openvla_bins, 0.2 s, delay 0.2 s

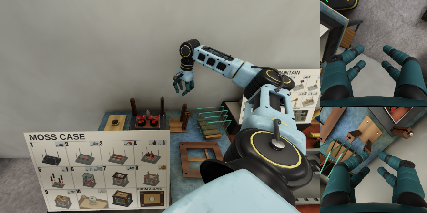R 123 -86 654, -1 71 71, -73 -49 48, 17, tips 19 -17 131, 19 17 131, -19 17 131, -19 -16 131. L -551 304 263, 0 71 70, -84 38 -39, 36, tips 19 26 131, 19 -26 131, -19 -26 131, -19 26 131. Base. Head -39 44. Camera 655, 0 -72 -70

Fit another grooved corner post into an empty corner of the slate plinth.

128 131 132 128 128 128 40 128 128 128 128 128 128 128 128 128 128 128 128 128 128 128 128 128 128 81 128 128 128 128 128 128 128 128 128 128 128 128 128 128 128 128 128
